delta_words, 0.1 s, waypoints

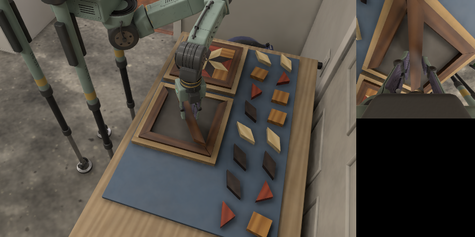R 35 789 631, 0 100 0, -96 0 -28, 29. Base. Camera 878, 0 79 61, 100 0 0

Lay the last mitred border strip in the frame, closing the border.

R right 8 away 44 ccw 20 close 4 B499500500
